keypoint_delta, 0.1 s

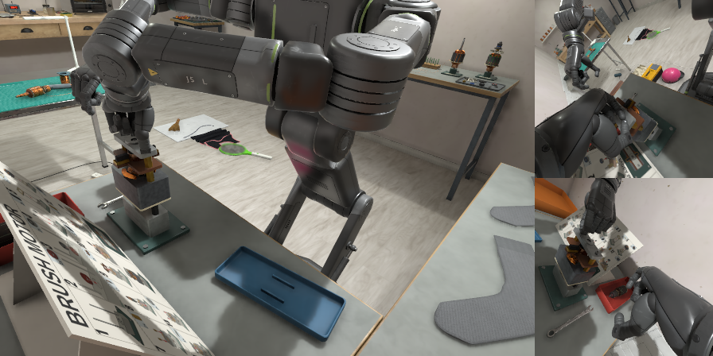R -357 282 694, -5 95 -30, -15 -31 -94, 33, tips 15 13 109, 15 80 110, 7 43 74, -10 40 66, -22 39 59. L -208 281 535, 0 100 -1, 40 0 -92, 1, tips 18 -34 106, 19 -55 108, 7 -45 62, -10 -42 56, -22 -42 51. Base. Camera 1303, 3 52 85, 100 -6 0

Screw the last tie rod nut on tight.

R500500500501501504500499495t500500500i500500500m500500500r500500499l500500500 L501501502491500498509500501t501494497i501508495m500500500r500500500l500500500 B500500500
